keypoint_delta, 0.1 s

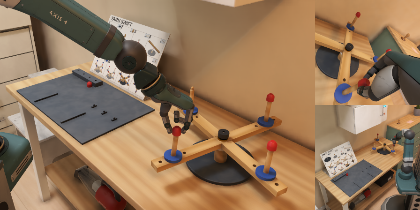R 57 465 694, 1 100 2, 100 -1 -2, 9, tips 15 30 125, 15 64 125, 6 45 64. Base. Camera 655, 1 49 87, 100 -1 0

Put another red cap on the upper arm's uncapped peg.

R507500489510500500492500499t501506498i501494498m500500500
